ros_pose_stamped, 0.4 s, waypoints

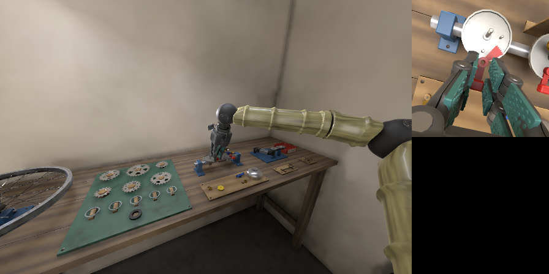R 741 -201 123, 33 8 -94, 22 -98 0, 17. Base. Head -12 19. Camera 142 -20 437, 92 -20 -33, -21 -98 0
pose: {position: {x: 0.7412, y: -0.2007, z: 0.1231}, orientation: {x: -0.979, y: -0.109, z: -0.170, w: 0.020}}
gripper: {position: 0.0171}
base: {forward: 0.0000, left: 0.0000, turn_left: 0.000}
head: {pan: -0.211, tilt: 0.339}

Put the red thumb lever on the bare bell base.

pose: {position: {x: 0.7583, y: -0.1947, z: 0.1118}, orientation: {x: -0.979, y: -0.107, z: -0.175, w: 0.019}}
gripper: {position: 0.0113}
head: {pan: -0.208, tilt: 0.339}
